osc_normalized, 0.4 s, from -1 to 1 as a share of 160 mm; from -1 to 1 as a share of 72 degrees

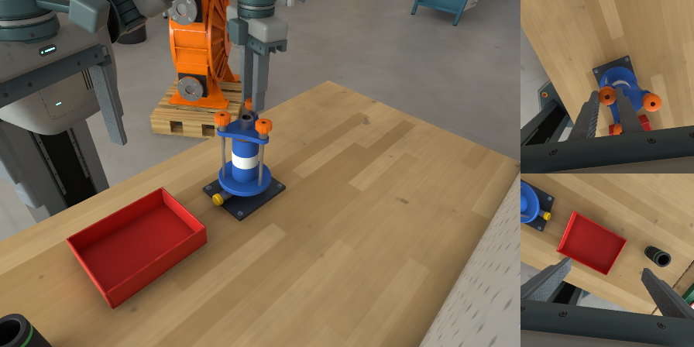R 457 -271 260, 0 0 -100, 0 -100 0, 128. L 547 68 213, 0 0 -100, 85 -53 0, 29. Camera 797 -474 541, -28 69 -66, 91 42 5

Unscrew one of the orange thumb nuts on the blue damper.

[0.000, 0.000, 0.000, 0.000, 0.000, 0.000, -1.00, 0.005, 0.002, 0.001, 0.002, -0.005, 0.710, 1.00]
